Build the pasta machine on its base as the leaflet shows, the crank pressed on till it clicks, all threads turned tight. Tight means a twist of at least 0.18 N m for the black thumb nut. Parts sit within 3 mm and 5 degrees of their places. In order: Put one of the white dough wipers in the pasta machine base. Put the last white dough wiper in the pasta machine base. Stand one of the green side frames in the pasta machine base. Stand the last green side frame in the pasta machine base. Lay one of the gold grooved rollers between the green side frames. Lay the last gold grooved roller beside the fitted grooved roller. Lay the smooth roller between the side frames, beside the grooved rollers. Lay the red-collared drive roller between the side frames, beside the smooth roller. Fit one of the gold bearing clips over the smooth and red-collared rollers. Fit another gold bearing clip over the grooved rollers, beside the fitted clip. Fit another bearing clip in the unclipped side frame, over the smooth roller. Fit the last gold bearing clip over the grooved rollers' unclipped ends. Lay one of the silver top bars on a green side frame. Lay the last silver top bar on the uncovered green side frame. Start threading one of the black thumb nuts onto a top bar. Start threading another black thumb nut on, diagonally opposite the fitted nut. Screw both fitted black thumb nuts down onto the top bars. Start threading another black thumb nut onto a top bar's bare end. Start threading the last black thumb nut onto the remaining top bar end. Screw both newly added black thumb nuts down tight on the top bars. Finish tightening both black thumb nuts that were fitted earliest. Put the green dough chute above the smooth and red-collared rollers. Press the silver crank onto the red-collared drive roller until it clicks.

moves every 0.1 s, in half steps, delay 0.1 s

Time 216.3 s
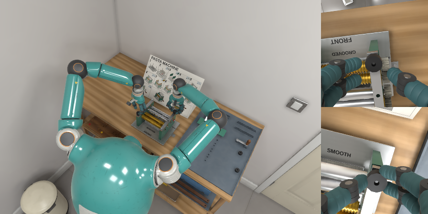C551 R541776466500600500592500461014t500484645i512514646m488517646e581709404 L484768459500600500428500569030t500524645i512477647m488477647e414684450

R501500504501610502500
R501502504500612500500
R502500503500612500500
R502500503501612502500e496484498
R502502503501612502500
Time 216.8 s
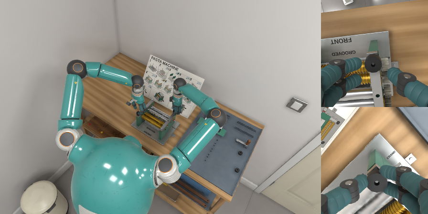C551 R542776466500600500514500401014t500485645i512514646m488517646e580706403 L484768460500600500428500569030t500524645i512477647m488477647e414684450

R501500502501612502500
R501500502501612502500
R501502502501614502500e493482498
R501502502500612500500
R501502502500612500500
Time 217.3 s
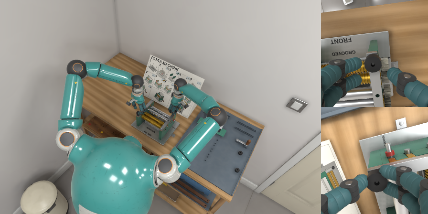C551 R542776466500600500422500437014t500485645i512514646m488517646e579702402 L484768460500600500428500569030t500524645i512477647m488477647e414684450

R500502500500614500500
R500500500501612502500
R500502500501612502500
R500502500500606500500e489480498
R501500502500566500500
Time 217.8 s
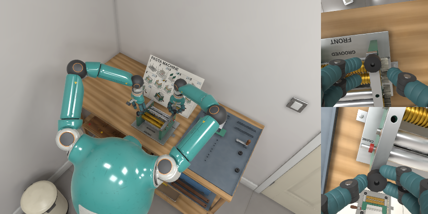C551 R542776465500600500410500544014t500484645i512514646m488517646e577697402 L484768460500600500428500569030t500524645i512477647m488477647e414684450

R501502502500524500500
R501502502500504500500
hold
Rt500514495i500488496m500488496 L500500500500496500500t500499500i500501500m500501500
R502498503t500505499i500496499m500496499 L500504500500476500500
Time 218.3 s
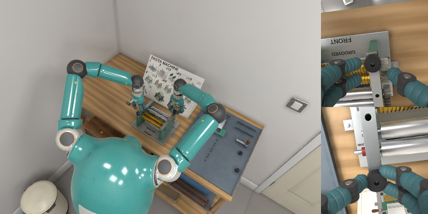C551 R542776465500600500421500561014t500484645i512514646m488517646e576696402 L484768460500600500428500569030t500524645i512477647m488477647e414684450

R502496503500490500500t500499500i500501500m500501500 L500508500500454500500
R504498505502452499500t500498500i500502500m500502500 L502510499500440500500e513482488
R504498505502412499500t500497499i500503499m500503499 L500512497500436500500
R502500503500392500500t500497499i500503499m500504500 L500514497500446500500
R501500504499388498500t500497499 L499516498500462500500
